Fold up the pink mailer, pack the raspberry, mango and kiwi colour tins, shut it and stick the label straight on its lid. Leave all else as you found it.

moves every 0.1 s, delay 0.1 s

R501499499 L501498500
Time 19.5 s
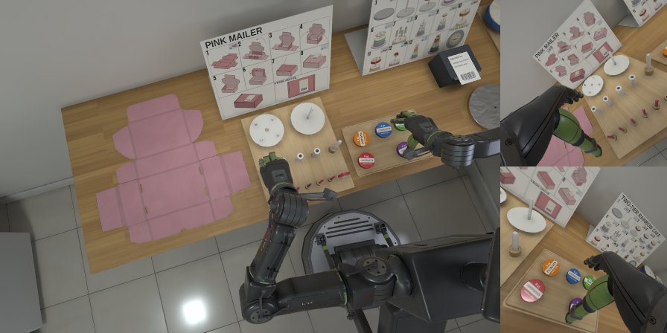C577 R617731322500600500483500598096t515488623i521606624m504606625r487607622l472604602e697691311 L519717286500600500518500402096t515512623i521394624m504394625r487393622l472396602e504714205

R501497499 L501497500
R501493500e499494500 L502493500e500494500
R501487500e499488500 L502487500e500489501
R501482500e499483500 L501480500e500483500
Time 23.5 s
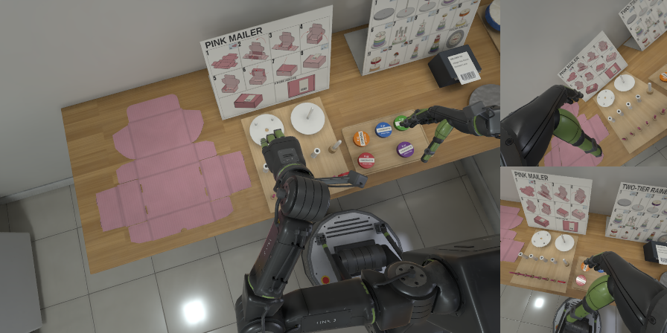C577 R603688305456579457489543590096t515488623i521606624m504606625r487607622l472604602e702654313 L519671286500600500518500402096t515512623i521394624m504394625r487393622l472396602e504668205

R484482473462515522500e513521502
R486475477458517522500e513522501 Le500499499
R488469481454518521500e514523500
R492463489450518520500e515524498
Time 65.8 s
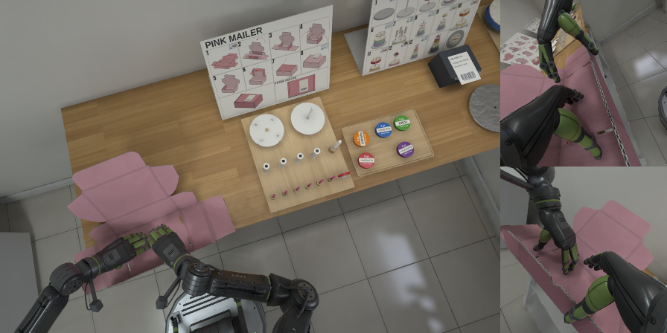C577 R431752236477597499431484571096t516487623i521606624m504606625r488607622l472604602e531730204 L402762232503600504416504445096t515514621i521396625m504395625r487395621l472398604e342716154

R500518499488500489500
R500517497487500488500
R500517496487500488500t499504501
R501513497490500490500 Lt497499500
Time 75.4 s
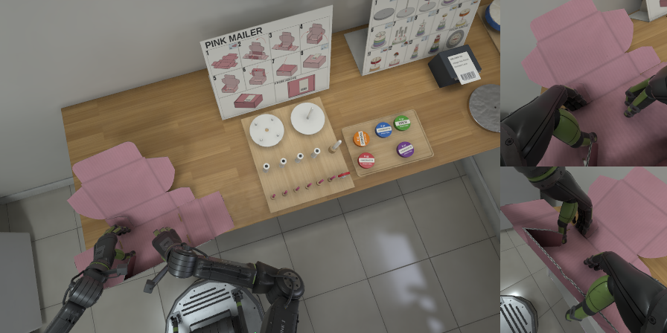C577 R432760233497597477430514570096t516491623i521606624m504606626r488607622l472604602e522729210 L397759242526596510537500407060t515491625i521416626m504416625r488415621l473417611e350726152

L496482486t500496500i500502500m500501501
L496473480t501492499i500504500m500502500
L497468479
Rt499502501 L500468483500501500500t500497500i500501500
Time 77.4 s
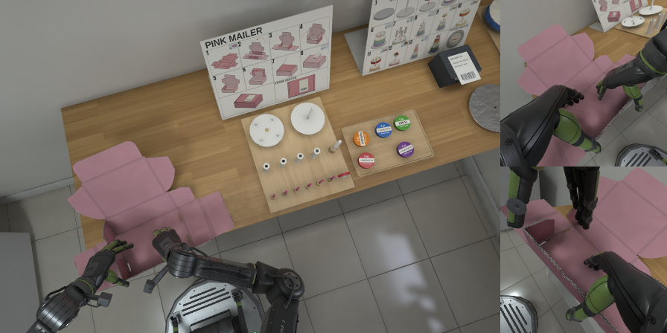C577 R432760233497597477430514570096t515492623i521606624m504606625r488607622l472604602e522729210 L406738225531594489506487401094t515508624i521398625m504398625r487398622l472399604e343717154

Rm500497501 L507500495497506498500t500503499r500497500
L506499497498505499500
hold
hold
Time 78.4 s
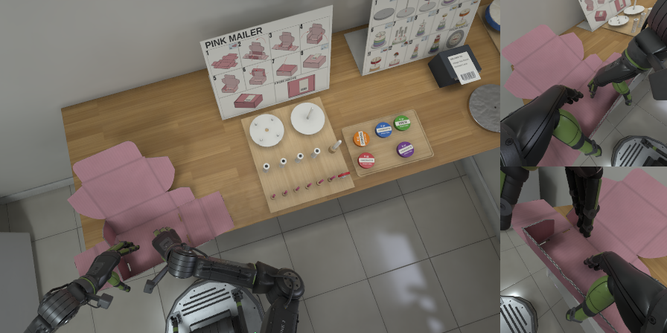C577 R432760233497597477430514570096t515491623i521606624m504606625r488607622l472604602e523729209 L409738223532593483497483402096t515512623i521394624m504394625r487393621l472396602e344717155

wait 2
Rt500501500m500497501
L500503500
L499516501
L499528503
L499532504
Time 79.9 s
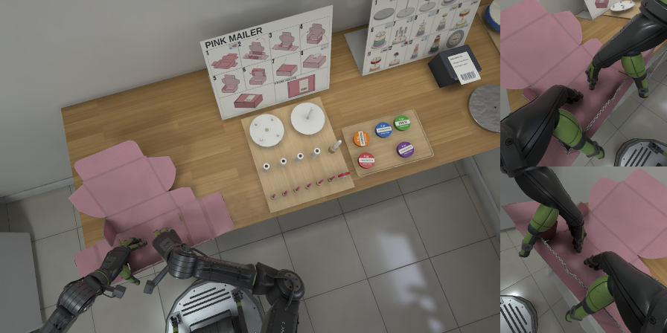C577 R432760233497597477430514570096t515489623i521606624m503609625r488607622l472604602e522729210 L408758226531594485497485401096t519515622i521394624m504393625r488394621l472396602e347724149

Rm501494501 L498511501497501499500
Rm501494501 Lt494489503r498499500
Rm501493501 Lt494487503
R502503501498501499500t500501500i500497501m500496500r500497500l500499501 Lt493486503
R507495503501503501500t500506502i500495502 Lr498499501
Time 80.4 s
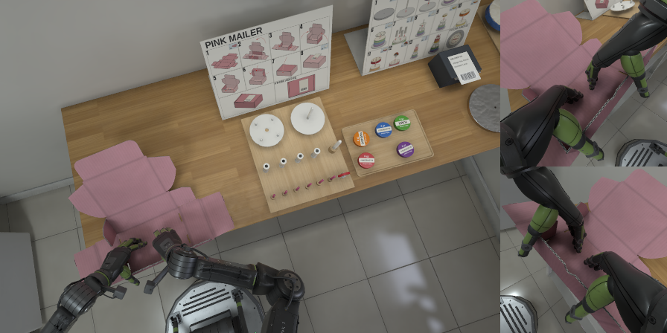C577 R432760233497597477430514570096t515488623i521606624m504607625r488607622l472604602e522729210 L408758226531594485497486401096t517515622i521394624m504393625r488394621l472396602e347724149

R512487506504506503500t500515503i499489502m500495500r500495500l500497502 Lt494492502
R515484508506507504500t500523504i499487502m500493500r500497500 Lt496495501m500501501
R518487510505507505500t500521503i500489501m500493500r500496500l500496502 Lt496497500m500501500
R523493513503508506500t500493498i501508497m500498500r500497500 Lt497497500r497501501
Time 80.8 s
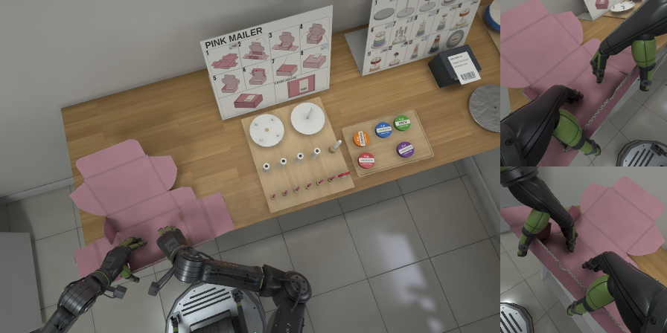C577 R436755235491598483435507576078t515502626i520591628m504600626r488602622l472601604e528728208 L408758227531594486497486401096t513510623i521394624m504393625r488392622l472396602e347725149

R527498514501508506500t500488497i501513497m500498500r500496500l500497502 Lt498498500
R529499514501508506500i500512497r500496500
R529499514501508507500t500499499i500500498m500496500r500496500l500498501 Lt498499500
R529500514500508507500t500505501i500506499m500498500l500499500 Lt499499500r496501500
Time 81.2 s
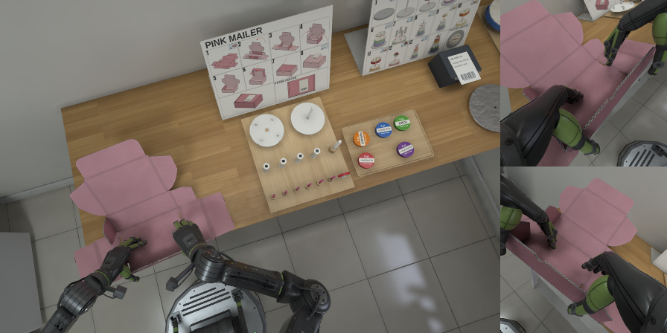C577 R449753242479597489446498584081t515499625i521595627m504596625r488596622l473596606e544724200 L408758227531594487497487401096t513508623i521394624m504394625r488393622l472396602e347725149

R525500515500507506500t500517501i500498500m500495500r500498500l500498501
R514500517500505503500t500503500i500495499r500496500l500497501 Lt499499500
R501500519499503501500i500495499m500495500r500495500l499496501
R490501520498502500500t500497499i500498498m500496500r500495500 L498510499t499500500
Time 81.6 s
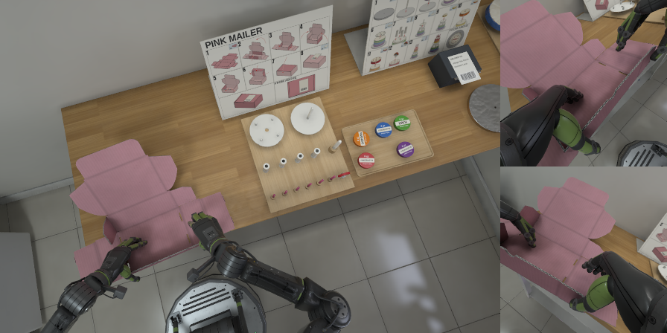C577 R457753248471595491454494589068t516507625i521590628m504591625r488592622l473592608e549722198 L408758227531594486497487401096t515508623i521394624m504394625r488392621l472396602e347725149

R483502519498501499500t499496500i500495499m500495500r500495500l500496501 Lt499500500
R476501514497500499500t500507500i500501500m500499500r500498500l500500501
R470501506497500498500t501519500i500497501m500497500
R467502498497500498500t503532497i500491501m500494499
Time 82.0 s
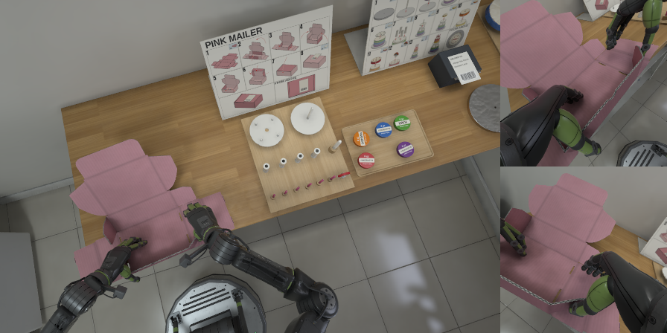C577 R449753255471595487455498589068t513505625i521589626m504586625r488587622l472589609e538725204 L408758227531594486497487401096t515509623i521394624m504394625r488393621l472396602e347725149

R468501493496500498500t504532494i500485499m500490498r500498500l500498500
R471501488494500497500t503517496i500488498m500494499 Lr497502501
R475503483493500497500t501473502i500508499m500507501r499500500l500501500
R483503481494501497500t500462503r500501500l500501500
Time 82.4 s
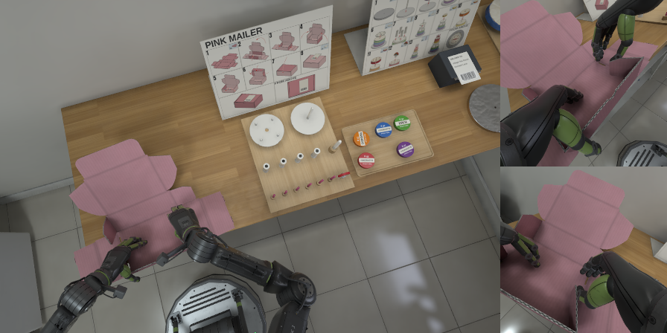C577 R437754250475595480454507589026t516535621i521575625m504578624r488586622l473588609e526728208 L408758227531594486497487401096t516509623i521394624m504394625r488393621l472396602e347725149

R490503483495500497500t500463500l500501500
R495501490497500498500t501478497 Lr496502501
R501499499499500500500t501495499i500498500m500498500r500498500l500498500
R512497513504500505500t501502500e518495497 Lt499498500r495503502
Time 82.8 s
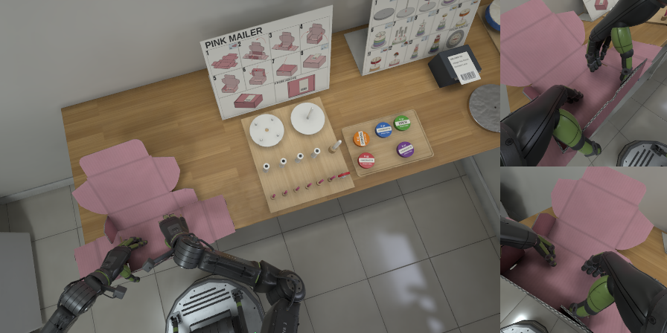C577 R433755245478594475455513589071t514500624i521587626m504587625r488587622l472590609e523729209 L408759227531594486496487401096t515510623i521394624m504394625r489392621l472396602e347725149

R524496525507500509500t501504501 Lm500499500
R537496525505501510500t500506501 Lt500499500
R544498521502501509500t500506500
R541501526500500507500t500504500 Lr494502501
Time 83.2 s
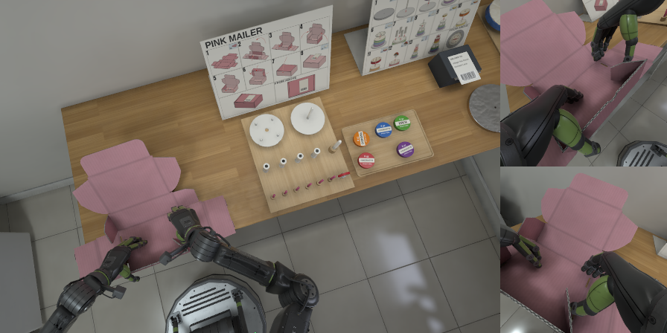C577 R442754253469593481455503589066t515504625i521585626m504585625r488585622l473587609e534727206 L408758227531594486496487401096t515508623i521394624m504394625r489393622l472396602e347725149

R536502535499500506500t500499500
R533502539498500505500t500504500i500497500m500498500
R529502536498500503500t500501500i500501500m500499500 Lr494502501
R517501521499500502500t500506500i500498500m500499500 Lt500499500r493502501
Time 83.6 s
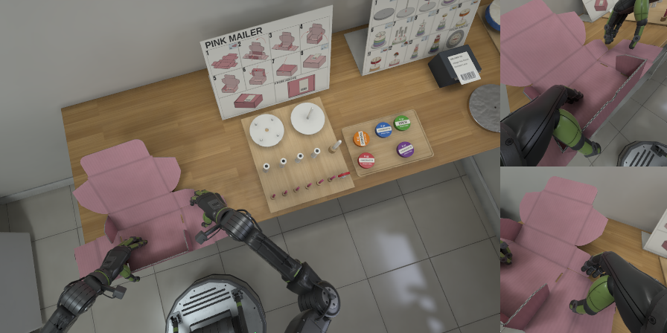C577 R460754268459589479454500589060t515509625i521583626m504584625r488585622l473587609e545720204 L408758227531594487496487401096t515509622i521394624m504393625r488393622l472396602e347725149

R505500507t499500500i500501500m500501500
Rt500499500
Rt500498500
hold
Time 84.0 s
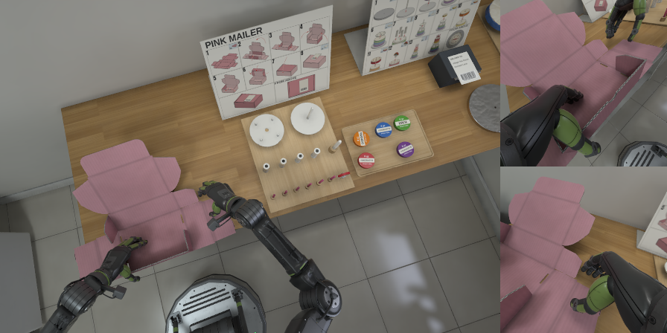C577 R463754272458588479454500589060t515509625i521584626m504584625r488585622l473587609e545720205 L408758227531594487496487401096t515508622i521394624m504393625r488393622l472396602e346725149

Lt501500500r493502500
R498501500
R498501501
hold
hold
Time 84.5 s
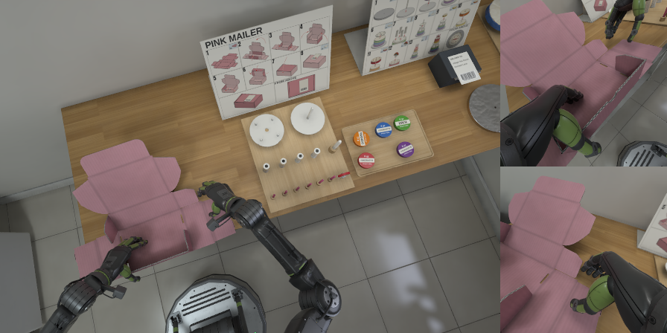C577 R463755272458588479454500589060t515509625i521584626m504584625r488585622l473587609e544720205 L408758227531594486496487401096t516508622i521394624m504393625r488393621l472396602e347725149

R499500500
Lr493502502
Lt499500500
hold
R499500501
R496499511500502500500
R491499526499504501500
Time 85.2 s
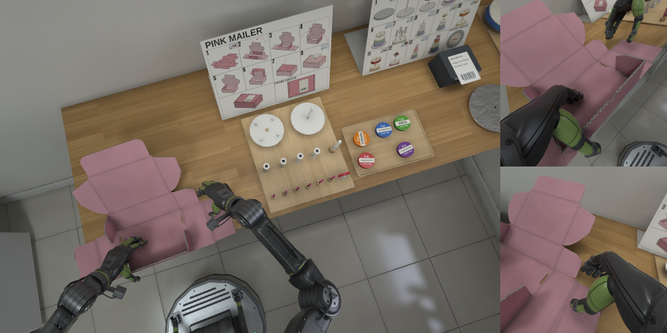C577 R462755273458588479455500589060t515509625i521584626m504584625r488585622l473587609e544720205 L408758227531594487496488401096t515509622i521394624m504393625r487393622l472396602e347725149

R487499533499504502500 Lr494502501
R486499533499504502500
R483499520500503501500
R478499502
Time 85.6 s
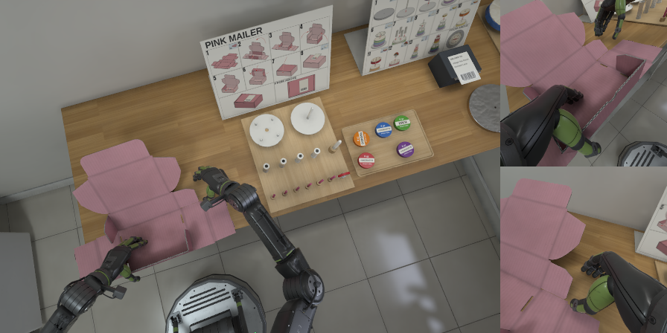C577 R457754286454587480460500592060t515509625i521584626m504584625r488585622l473587609e534721211 L408758227531594487496488401096t515509622i521394624m504393625r487394622l472396602e347725149

R480500489 Lr494501500
R486500482
R494500476500501499500
R501499471501500498500
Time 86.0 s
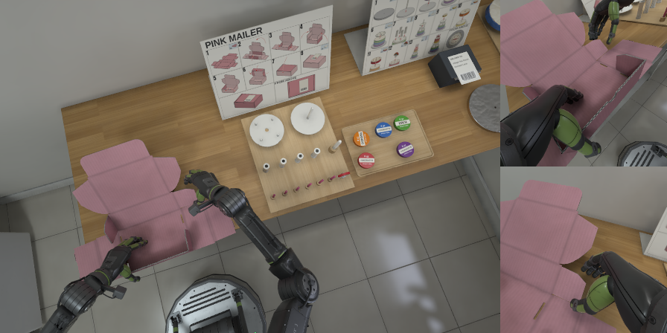C577 R450755279455587481461500592060t515509625i521584626m504584625r488585622l473587609e532723210 L408758227531594487496487401096t516509622i521394624m504393625r487393621l472396602e347725149

R505500469501500497500 Lr494501501
R505501468501500497500
R501501469501500497500
R495502470501499496500i501498500
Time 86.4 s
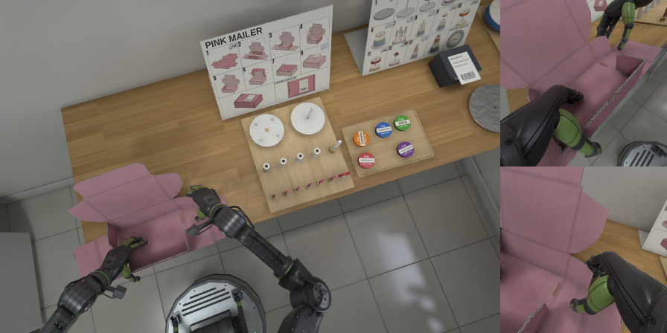C577 R452755266458589483462499592061t515509625i520586626m504584625r488585622l473587609e540724204 L408758227531594487496487401096t516509622i521394624m504393625r487393621l472396602e347725149

R489502471501499495500
R485502471502500494500
R479503474502500493500i501497500
R475506478502499492500
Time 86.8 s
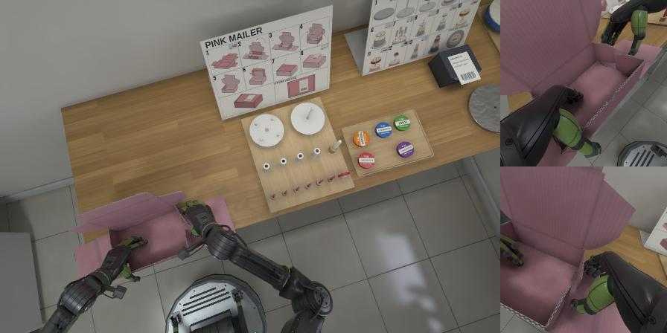C577 R447756253466593486462500592061t515509625i521585625m504584625r488585622l473587609e538727202 L408758227531594487496487401096t515509622i521394624m504393625r487393621l472396602e347725149

R472506489502499493500
R471505500502499495500
R475503508501500496500t501500500
R482503511
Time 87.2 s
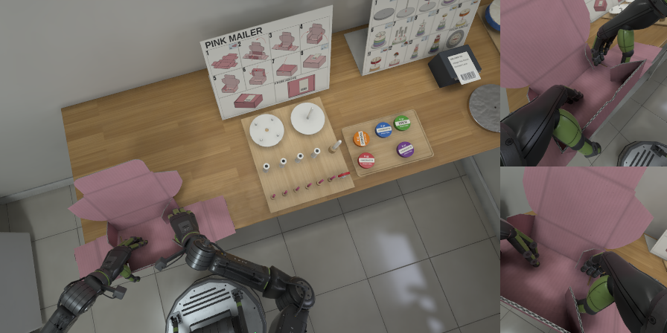C577 R437758251473596489461500592059t514509625i521583625m504584625r488585622l473587609e529731204 L408758227531594487496487401096t516509622i521394624m504393625r487393621l472396602e347725149

R486502513
R488501513i500502500
R492500510
hold
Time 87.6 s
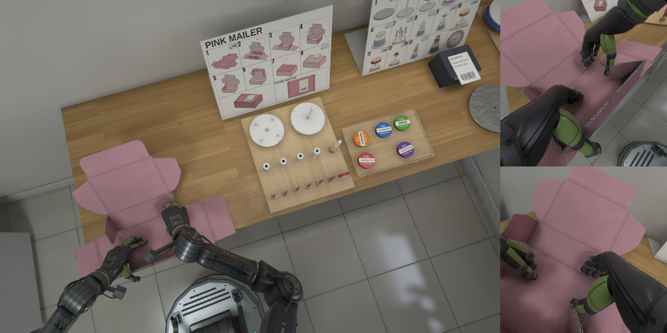C577 R431759256475596489461500592059t515509625i522583625m504583625r488585622l473587609e521731207 L408758227531594487496487401096t516509622i521394624m504393625r487393621l472396602e347725149

R504492498i499501500m500502500
R512481493e515492502
R516476492501498501500
R515476493502495501500
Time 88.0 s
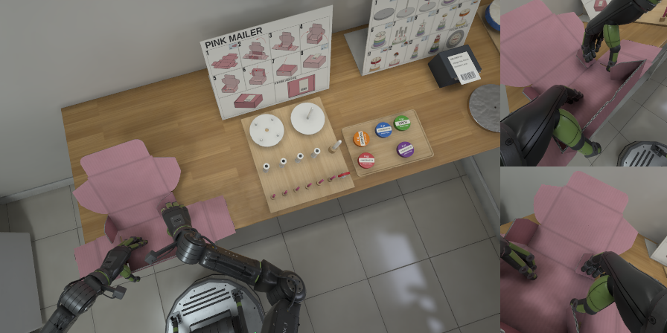C577 R435754255474596490461500592060t515509625i521584625m504585625r488585622l473587609e523729208 L408758227531594487496487401096t516509622i521394624m504393625r487393621l472396602e347725149

R512478497502492503500 Lr494501502
R510479502503489504500m500499500
R509480505503486505500
R509480506504485506500 Lr494501500
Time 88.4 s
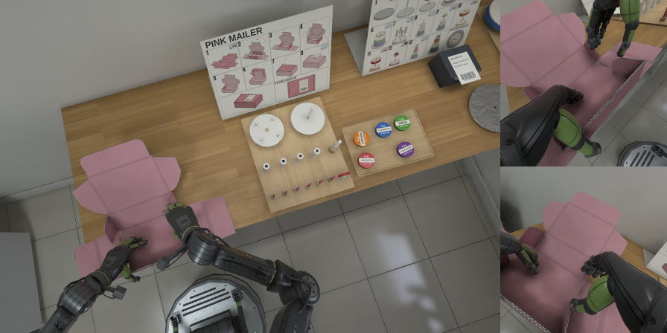C577 R440743254470595489446493584060t515509625i521584625m504584625r488585622l473587609e534723209 L408758227531594487496488401096t516509622i521394624m504393625r488393623l472396602e347724149

R508481506504485506500
R508481506504485506500
R508481506504484507500
R508481507505484507500
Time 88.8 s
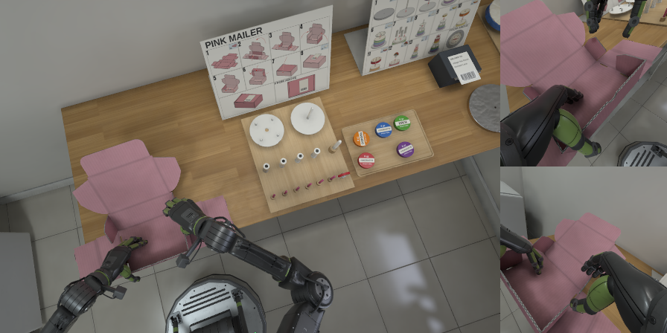C577 R444736257465593488431483571060t515509625i521584625m504584625r488585622l473587609e539719210 L408758227531594487496488401096t516509622i521394624m504393625r487393622l472396602e347725149

R508481507505485506500
R507481506504485506500
R507481506504485506500
R508481506504485506500
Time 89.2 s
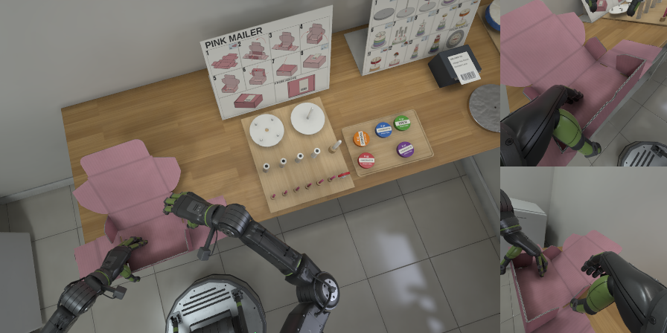C577 R447726260458590484418470549060t515509625i521584625m504584625r488585622l473587609e542714211 L408758227531594487496488401096t516509622i521394624m504393625r487393622l472396602e347724149

R505487504503489504500
Lr495501500
hold
R499500500500500500500
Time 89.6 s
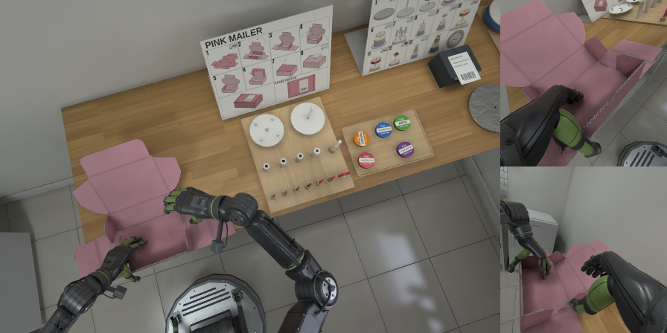C577 R449722260456588483415466540060t515509625i521584625m504584625r488585622l473587609e541714212 L408758227531594487496487401096t516509622i521394624m504393625r488393621l472396602e347724149

hold
Lr494501501
Rt502501500i501502500
Rt525514500i501511499m500508501r500502500
Rt548538489i503534491m500526501r499515500l498506498
Rt550560472i504547480m500549491r497537493l494515494
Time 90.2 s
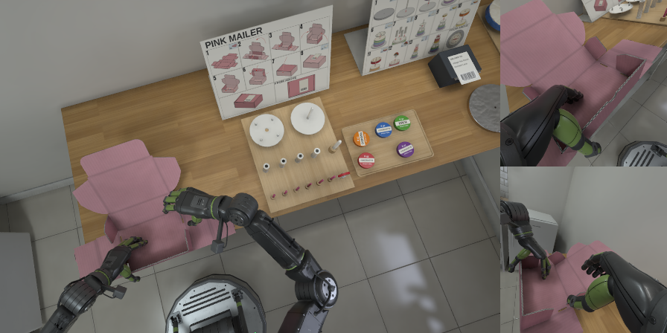C577 R449723260456588483415466540059t543524624i522600624m504596627r487590622l472589609e541714212 L408758227531594487496487401096t516509622i521394624m504393625r488393621l472396602e347724149

Rt524570457i504542475m500551481r496544486l490528483
Rt494558460i503522483m500538478r496539479l491527481
Rt484533477i502509491r498521484
Rt487513492i501504495m501508492r499511490l498506494 Lr494501501
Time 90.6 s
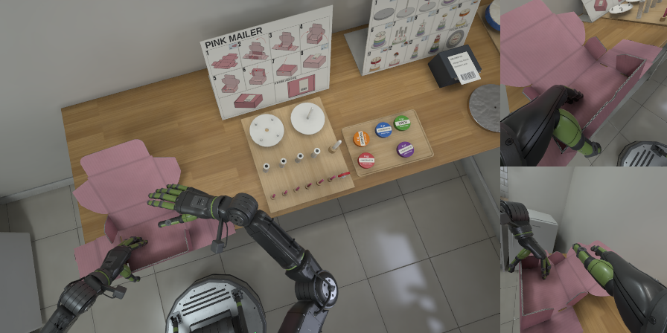C577 R449722260456588483415466540034t567596579i526640600m504649607r483638605l462618591e541714212 L408758227531594487496487401096t516509622i521394624m504393625r488393621l472396602e347724149

Rt492505498r499504495l499501498
hold
Rl499502497
R498501501 Lr494501501
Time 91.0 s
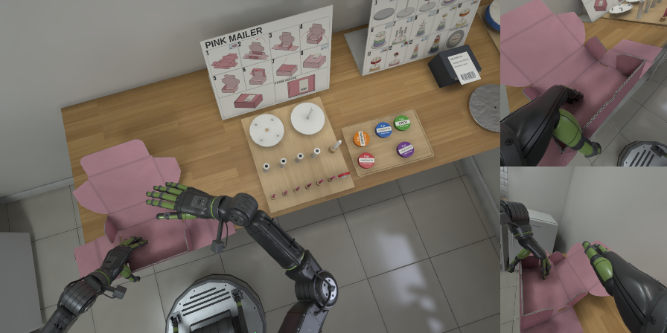C577 R449722260456588483415466540029t556604574i527643596m505653602r482644598l461621587e541714212 L408758227531594487496487401096t516509622i521394624m504393625r488393621l472396602e347724149

R492515503499496504500t501500500
R484533507497490510500
R480544509496487512500t499500500
R479546509497487512500t497501500
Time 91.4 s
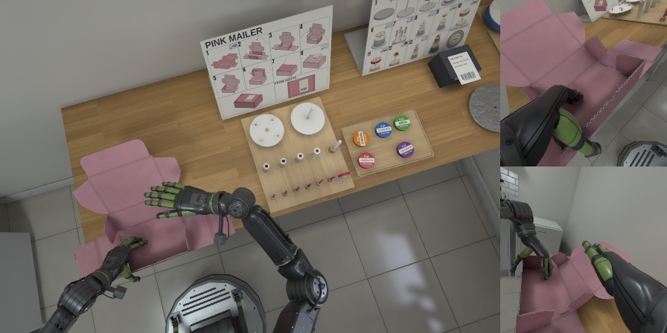C577 R443734262449582473415457530030t557603574i527643596m505653602r482645597l460623585e532721212 L408758227531594487496487401096t516509622i521394624m504393625r488393622l472396602e347724149

R479545507497488512500t496501500
R481543506497488512500t499500500 Lr494501501
R489537497499491508500
R499529486502495504500
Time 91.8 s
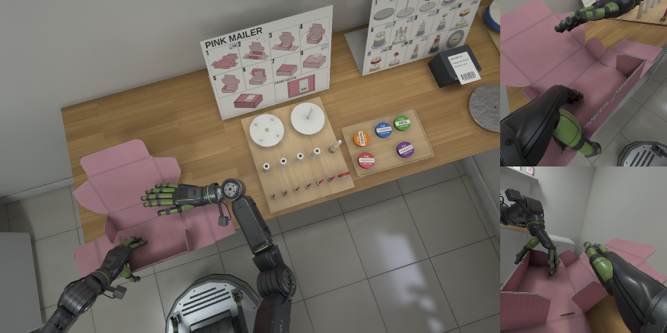C577 R436750264442571461419444519029t554604574i527643596m505653602r482645597l460623585e517726214 L408758227531594487496487401096t516509622i521394624m504393625r488393622l472396602e347724149

R507520482506495501500
R511512482510493500500
R513508480510489500500
R515508475506486500500
